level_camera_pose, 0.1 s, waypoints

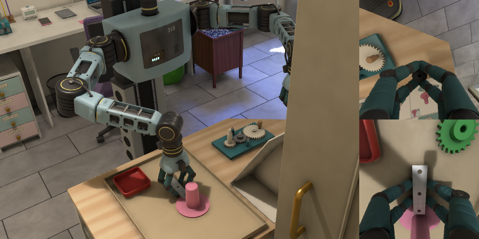R -66 843 873, 2 100 -3, 84 0 54, 23, tips 19 -19 131, 19 21 131, -19 21 131, -19 -20 131. L 344 760 1151, 0 100 0, 98 0 20, 0, tips 19 3 130, 19 -4 129, -19 -7 131, -19 6 131. Base. Camera 862, -4 56 83, 100 7 0
R483711468502600497584500554023t500500500i500500500m500500500r500500500 L586690538500600500598500520000t500500500i500500500m500500500r500500500 B500500500

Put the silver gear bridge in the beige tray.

R483711468502600497584500554037t500493500i500506500m500505500r500496500 Lt499497499i500505498m500508497r500492497
